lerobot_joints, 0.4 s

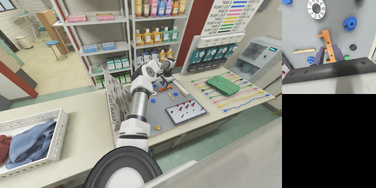R joints 23 102 128 48 54 72 -155, 757 -451 58, 1 0 -100, 100 8 1, 32. Torso joints 638. Base. Camera 244 -28 629, 64 -24 -73, -36 -93 0
{"j1.pos": 22.6, "j2.pos": 102.0, "j3.pos": 128.1, "j4.pos": 47.9, "j5.pos": 54.5, "j6.pos": 72.0, "j7.pos": -155.2, "grip.pos": 29, "t1.pos": 637.7, "forward.pos": 0.0, "left.pos": 0.0, "turn_left.pos": 0.0}

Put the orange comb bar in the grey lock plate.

{"j1.pos": 23.4, "j2.pos": 99.4, "j3.pos": 128.8, "j4.pos": 46.4, "j5.pos": 55.3, "j6.pos": 70.4, "j7.pos": -154.9, "grip.pos": 29, "t1.pos": 637.7, "forward.pos": -0.1, "left.pos": -0.1, "turn_left.pos": 0.0}
